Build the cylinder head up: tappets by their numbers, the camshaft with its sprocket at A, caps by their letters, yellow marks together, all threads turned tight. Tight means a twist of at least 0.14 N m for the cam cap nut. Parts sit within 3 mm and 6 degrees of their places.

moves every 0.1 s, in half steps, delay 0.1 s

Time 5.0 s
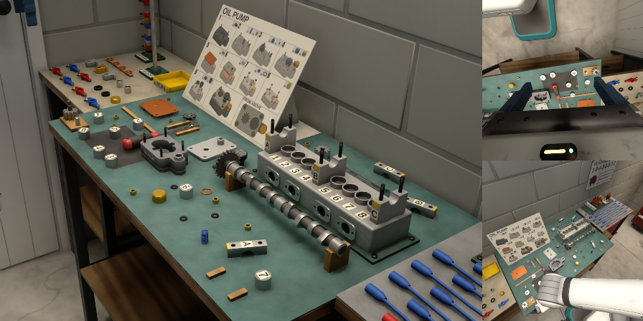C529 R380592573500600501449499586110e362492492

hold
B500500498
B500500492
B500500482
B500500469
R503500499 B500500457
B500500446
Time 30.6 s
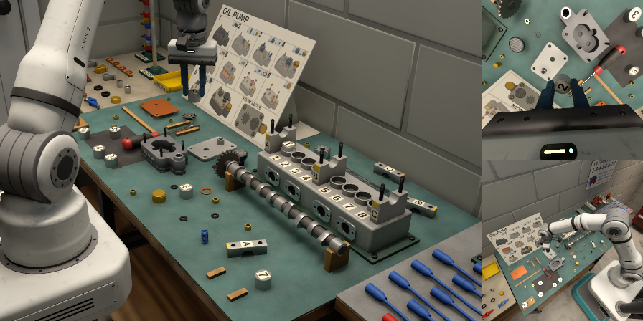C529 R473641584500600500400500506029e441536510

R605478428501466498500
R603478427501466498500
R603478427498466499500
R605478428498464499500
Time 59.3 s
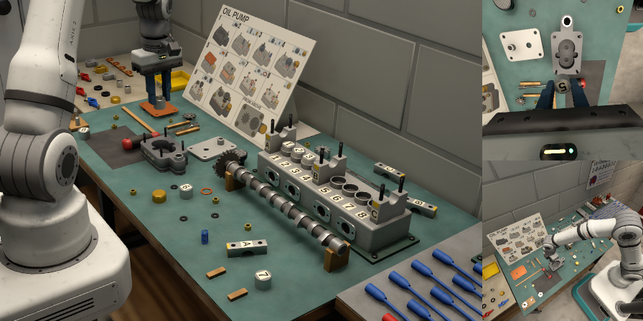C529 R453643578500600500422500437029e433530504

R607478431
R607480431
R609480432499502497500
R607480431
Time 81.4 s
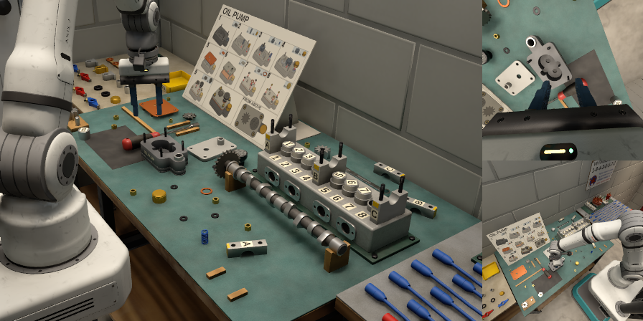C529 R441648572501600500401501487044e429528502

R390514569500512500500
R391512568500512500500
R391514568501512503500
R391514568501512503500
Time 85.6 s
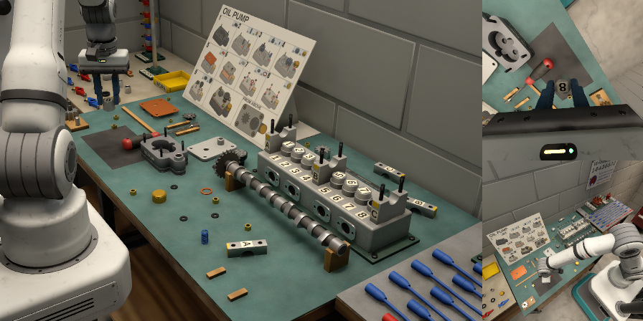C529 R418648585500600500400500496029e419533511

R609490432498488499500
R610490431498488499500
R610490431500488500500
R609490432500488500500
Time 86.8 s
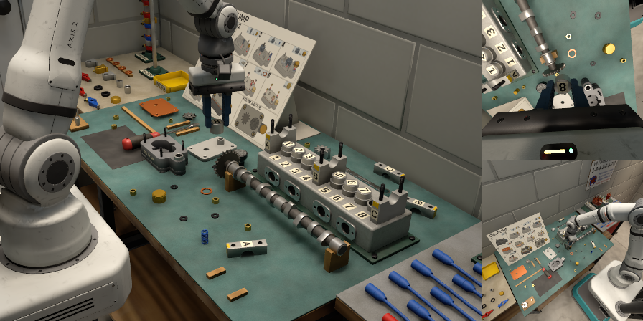C529 R489641542500600501405500469029e443524486

R611488433498488499500
R613490432498488499500
R612490431500488500500
R613490434501488498500
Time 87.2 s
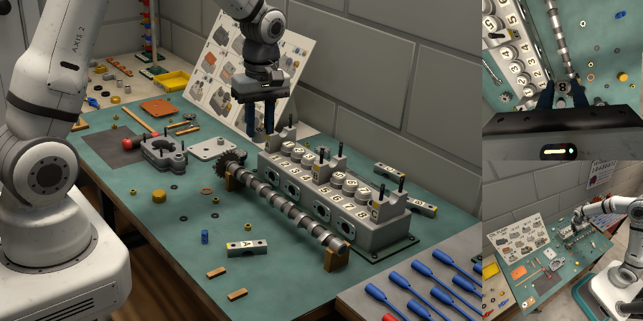C529 R512639528500600500408500461029e452525481

R613490434499488497500
R613488432498488499500
R612490431500488500500
R612490431500488500500
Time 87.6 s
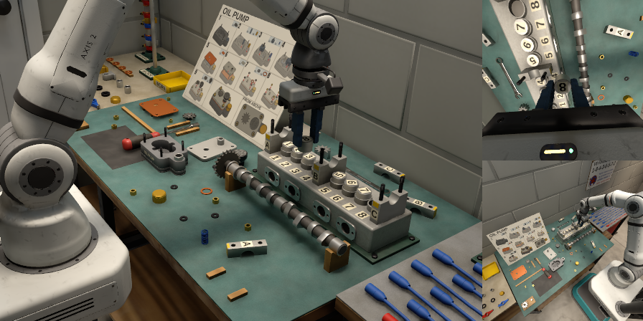C529 R535637514500600500412500453029e463529477

R611492433499488497500
R609500437499488497500
R600512441500490500500
R576538453500492500500
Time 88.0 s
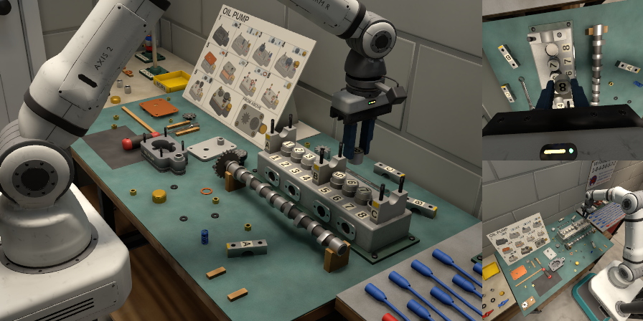C529 R558636500500600501416500445029e477536474

R548560468
R523562487
R509546496
R500524500
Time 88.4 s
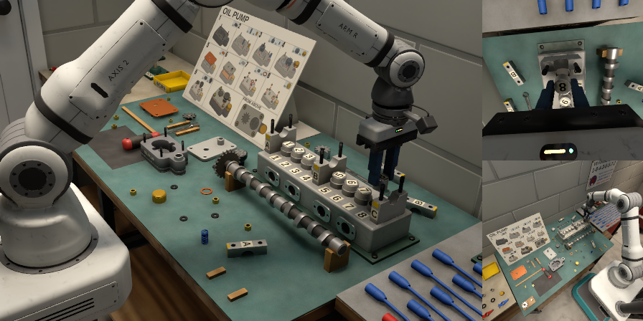C529 R567647495500600501418500443029e487545472

hold
hold
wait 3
R497500501
hold
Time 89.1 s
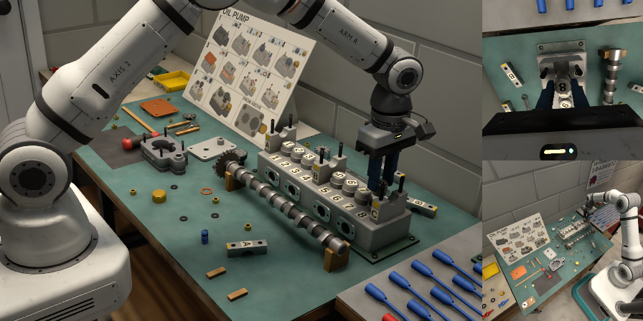C529 R567649495500600500418501443029e488546472

hold
hold
R498510499
R498522499501500498500
R500528500
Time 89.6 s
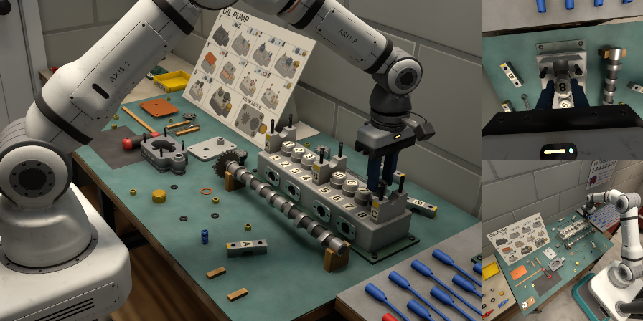C529 R567650495500600500418501443029e488546472

R500526500
R500522500
R500520500
R500518500498500499500
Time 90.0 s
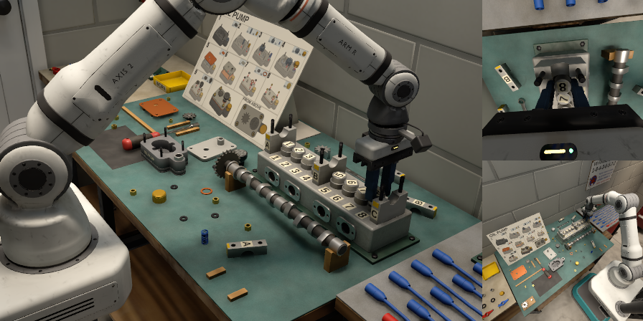C529 R567656495501600501418501443029e490548473

R500516500
R500508500
hold
hold
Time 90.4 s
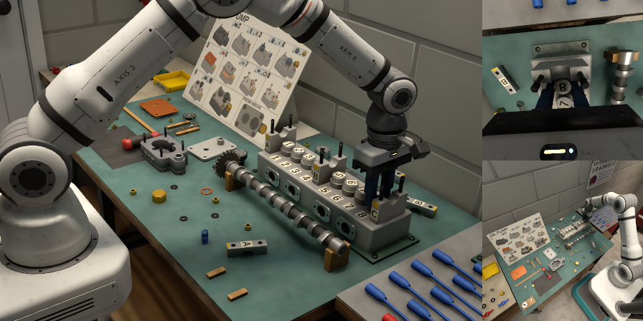C529 R567659495502600500418501443029e491549473

R500502500500500500512
hold
hold
hold
hold
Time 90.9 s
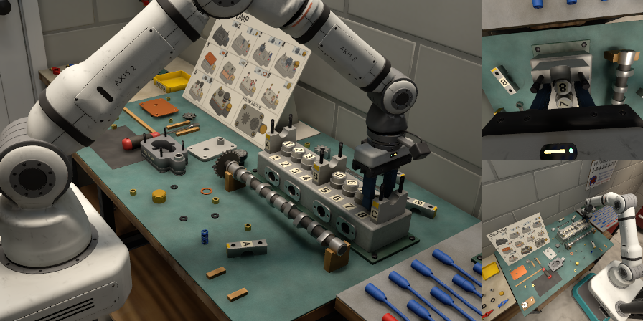C529 R567659495501600500418501443041e491549473

hold
R500492500
R498478499
R487462504
R464450513
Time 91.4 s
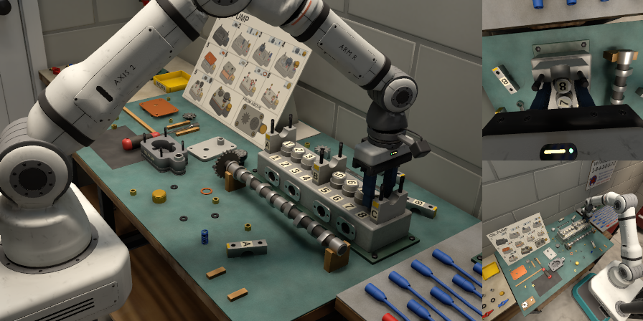C529 R567657495501600500418501443041e491548473

R436456523500498500505
R410476530
R394496536
R389504537501500503500
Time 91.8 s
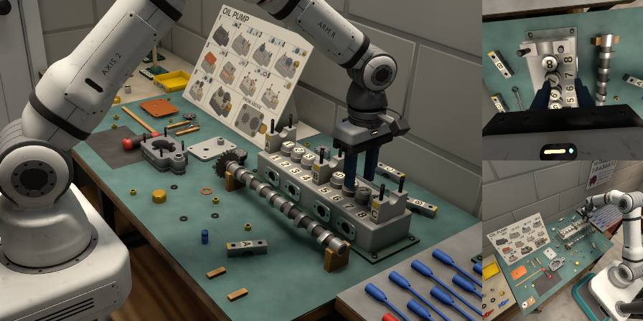C529 R555649499502600500418502443046e481539474

R390504538
R390504538
R396506536
R405512532499498502500
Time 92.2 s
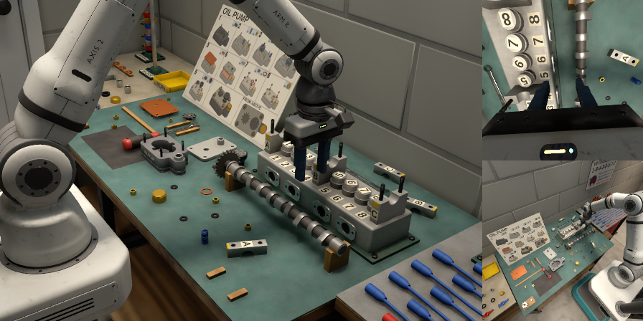C529 R532650507501600500418501443046e468531476

R429522524
R464528513
R489524503
R500512500
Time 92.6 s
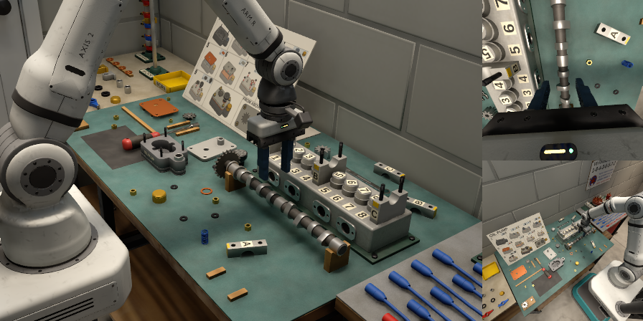C529 R517654512501600500419500442046e462528479

hold
hold
hold
hold
R500514500
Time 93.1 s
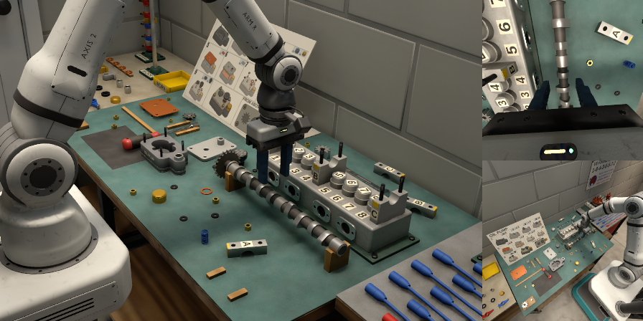C529 R517656512500600500419500442046e462529479

R499530497500502500500
R499544497
R499548497
R501542498
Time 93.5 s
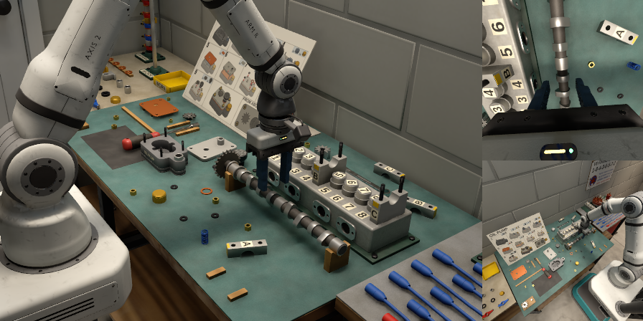C529 R517661511500600500418500443046e465531481

R501534498
R500528500
R498524499
R500514500
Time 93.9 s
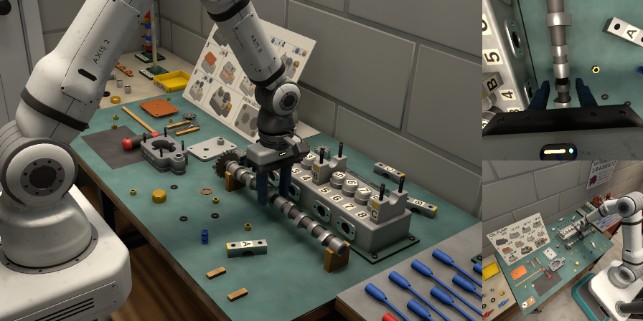C529 R517669511500600500418500443046e470535483

hold
R500500500
R500500500500500500472
hold
hold
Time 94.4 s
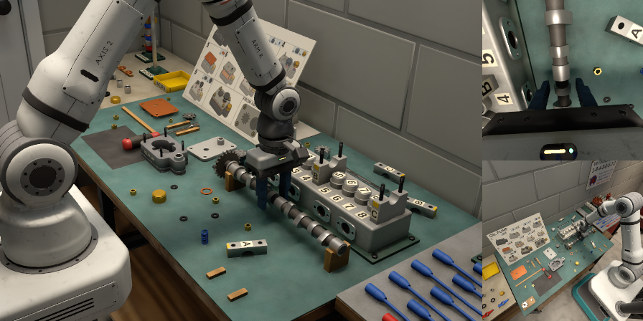C529 R517671511500600500418500443046e471536484

hold
hold
hold
R500496500
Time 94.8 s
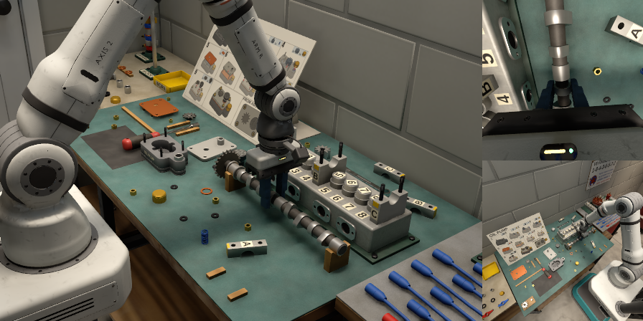C529 R517671511500600500418500443028e471536484

R500482500
R502464501
R508436506
R515418510
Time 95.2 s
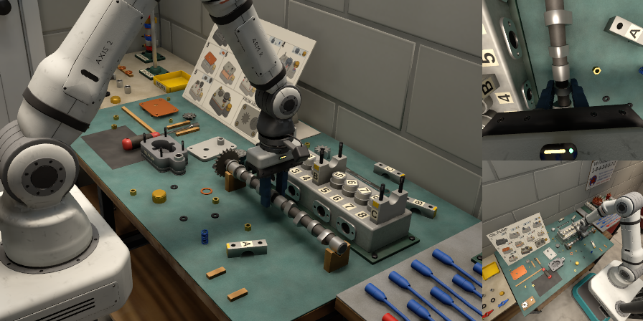C529 R518669511500600500418500443028e470535483

R527402518
R537402524
R544406529
R544414529
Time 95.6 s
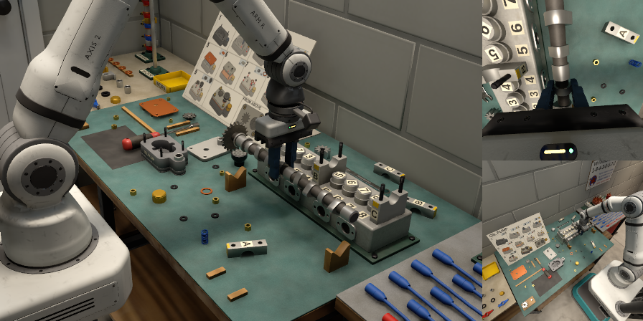C529 R522652515500600500418500443028e464530480

R544414532
R544414532
R546422533
R549436532
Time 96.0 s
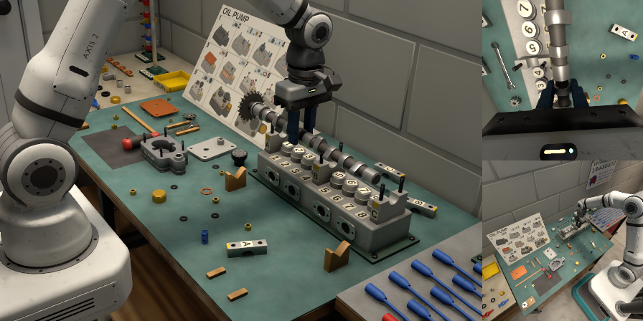C529 R531636521500600500418500443028e463530480

R547470531
R540502527
R526530520
R513540509
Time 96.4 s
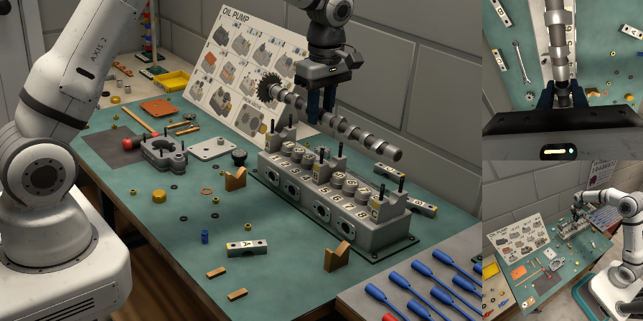C529 R541631528500600500418500442028e468534483

R504542502
R500538500
R498532499
R496524498
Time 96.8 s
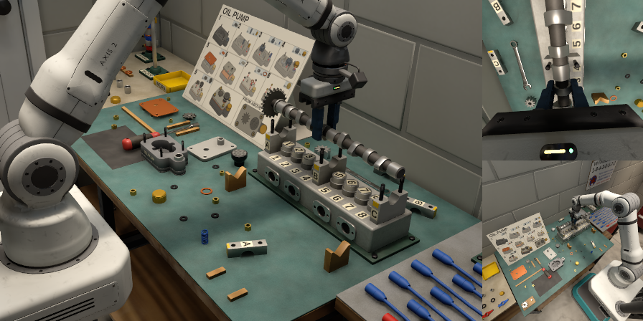C529 R543642529500600500418500443028e473538486

R498508499
hold
hold
hold
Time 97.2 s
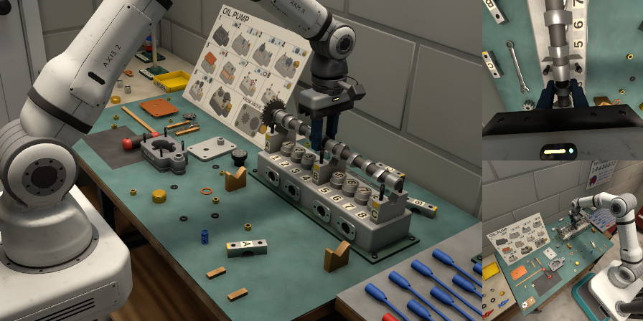C529 R543646529500600500418500443028e475540487

hold
hold
R497488496
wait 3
R496498500
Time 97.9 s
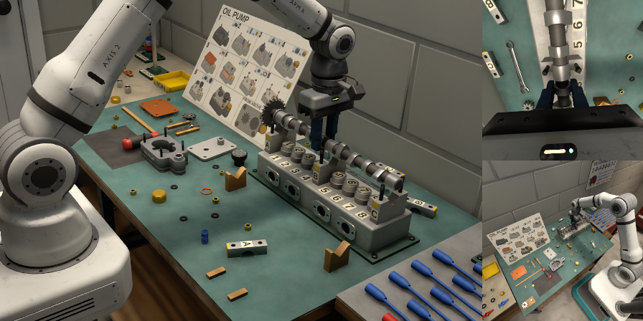C529 R543646529500600500418500443028e475539487

R496506500498500499500
R496512500
R498510499
R496508498
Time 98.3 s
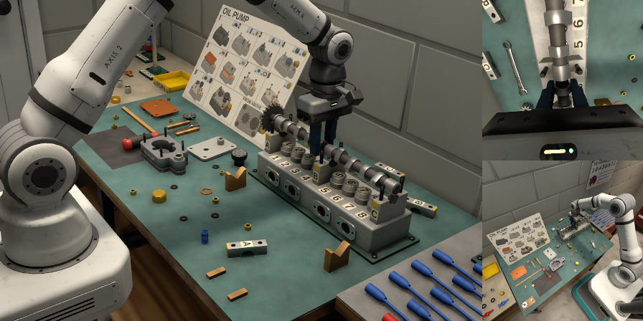C529 R543649529500600499418500443028e476540488

R499504497
R498504499
R498502499
R498498499
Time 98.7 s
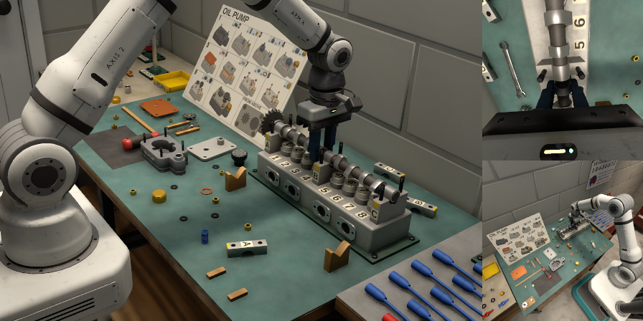C529 R543653529500600499418500443028e477542489

hold
hold
R498498499500500500514
hold
hold
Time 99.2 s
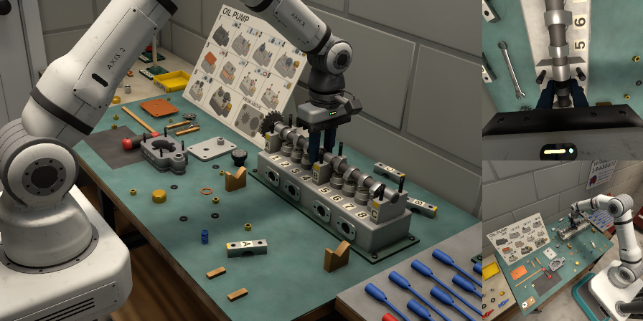C529 R543654529500600499418500443028e477542489

hold
R498500499
R498486499
R499468497
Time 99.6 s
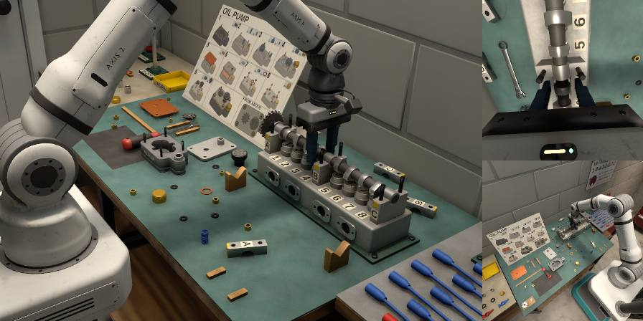C529 R543654529500600499418500443042e477542489

R496442495
R492422489500502500500
R480416474500506500500
R465428455500512500500
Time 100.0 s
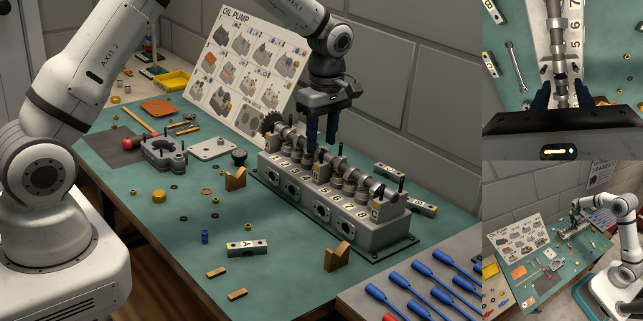C529 R542643528500600499418500443042e473538486

R446464434500516500500
R435502421500520500540
R429534414500522500540
R431550415500522500540
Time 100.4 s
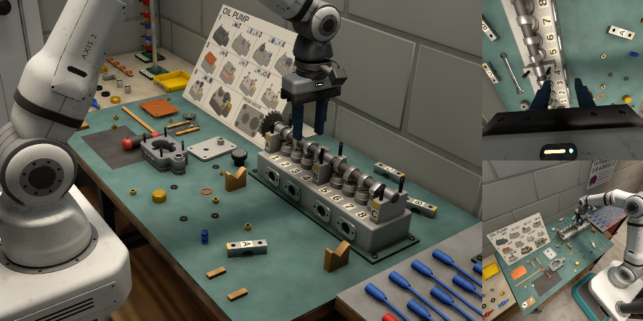C529 R532635516501600500412500452042e462528477

R431558415499520502540
R431560415499520502500
R431560415500522500500
R433560416500522500500
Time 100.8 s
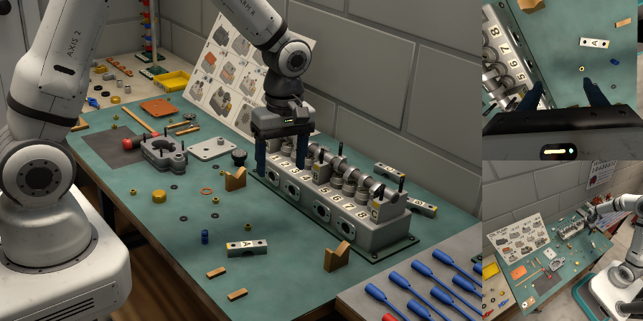C529 R518647498500600500406500466077e456524470

R438558423500520500500
R445558436499516502500
R465550459499510502500
R484540483
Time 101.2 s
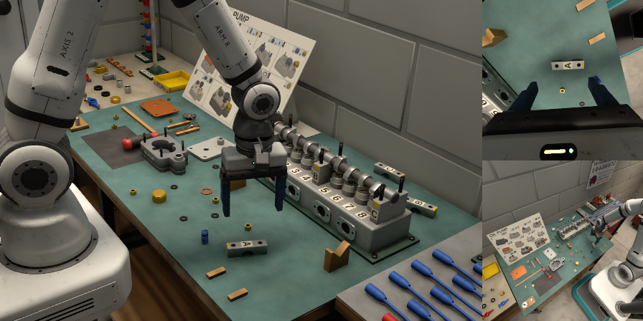C529 R505659482500600500402500480090e456523466

R497522496
hold
hold
hold
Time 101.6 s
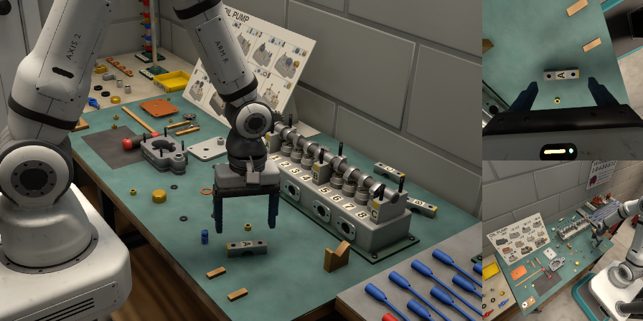C529 R503665480500600500402500482090e460525466

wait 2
R502500501
hold
R502500501
hold
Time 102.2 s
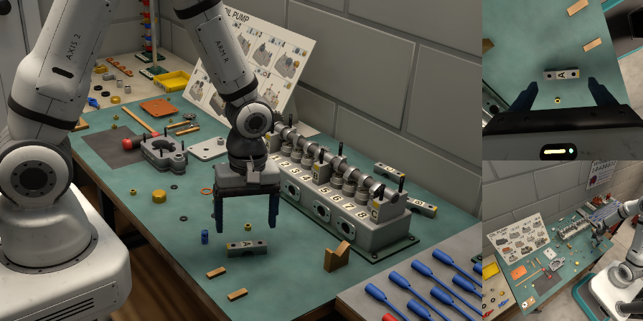C529 R504665480500600500402500482090e460525466

hold
R501514498
R502528496
R503542495
R502546496500502500500
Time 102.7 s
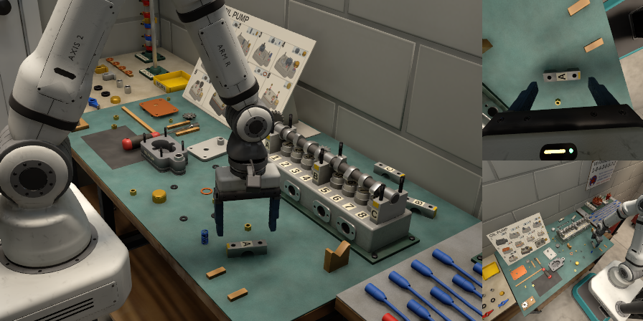C529 R504667480500600500402500482090e462526467

R501540498
R500528500500500500477
R500512500
hold
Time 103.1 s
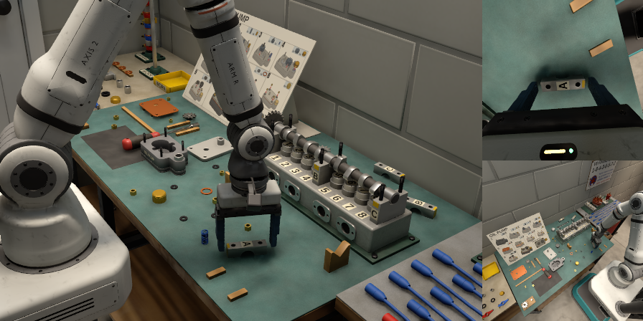C529 R504675479500600500402500482090e470531469

hold
hold
R500500500
R500498500
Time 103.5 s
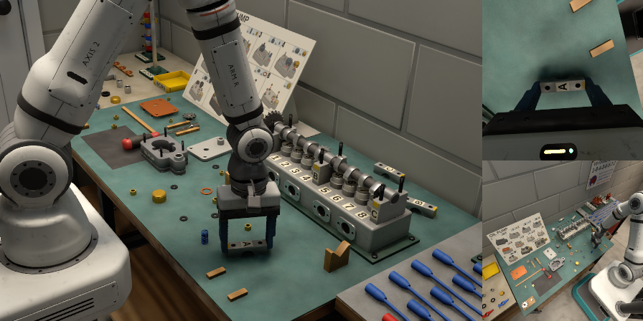C529 R504676479500600500402500482076e470531469

R500484500
R500466500
R502440505
R504420513500498500500
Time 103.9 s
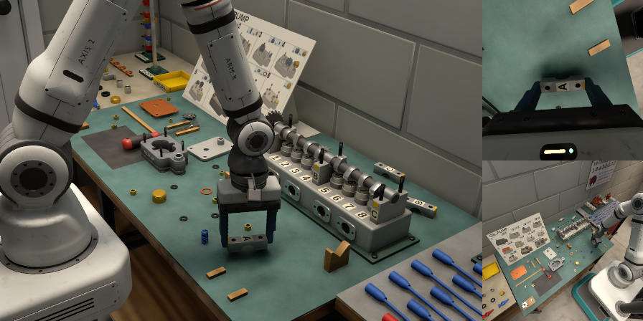C529 R504671479500600500402500482076e467529468

R508410529500496500500
R512410547500492500500
R518422570500488500500
R522434588500486500500
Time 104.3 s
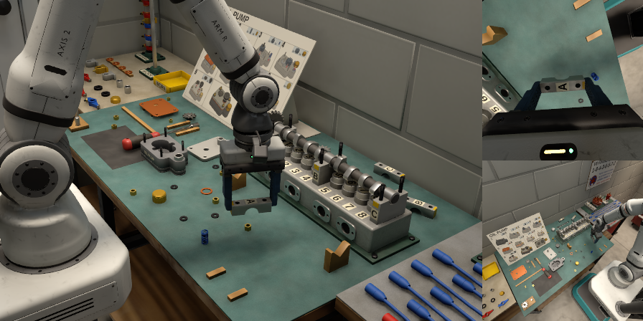C529 R506653487500600500402500478076e453522466

R526450603500484500500
R530462612502482501500
R530468617502482501500
R531470619503482499500
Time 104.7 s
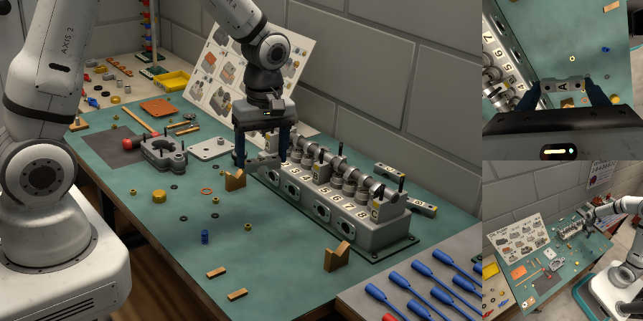C529 R511643508500600500406500466076e451522472

R531470619501482498500
R531470619501482498500
R531470619502482501500
R530468617502482501500
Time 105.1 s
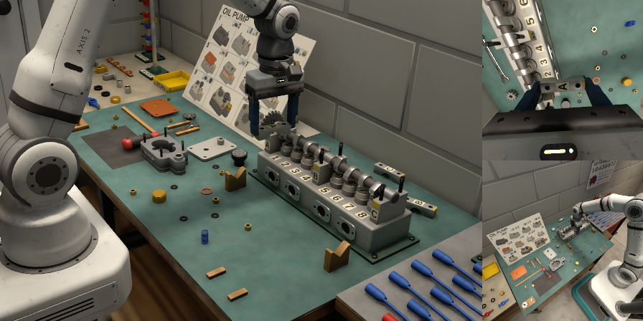C529 R517637533500600500411500454076e456527482

R528474611501482498500
R525484600501484498500
R515504566502490501500
R510520530502494501500
